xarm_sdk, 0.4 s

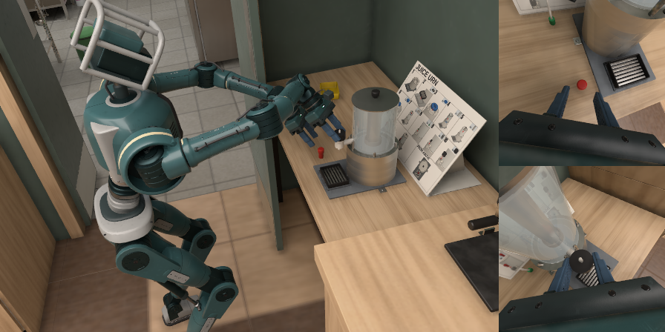R 645 -137 192, 42 -51 -75, -77 -64 0, 39. L 625 16 81, 44 -35 -83, -63 -78 0, 45. Base. Camera 23 -1208 1080, 21 75 -63, 93 -36 -12
right.set_servo_cartesian([644.8, -137.4, 192.1, 179.9, -41.3, -50.3])
right.set_gripper_position(298)
left.set_servo_cartesian([625.1, 16.1, 81.5, -179.7, -34.0, -39.3])
left.set_gripper_position(351)
base.move(0.0, 0.0, 0.0)

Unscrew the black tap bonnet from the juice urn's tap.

right.set_servo_cartesian([644.0, -137.6, 191.4, 180.1, -40.6, -3.6])
right.set_gripper_position(3)
left.set_servo_cartesian([625.5, 15.8, 81.1, -179.7, -33.9, -39.3])
base.move(0.2, -0.1, 0.0)
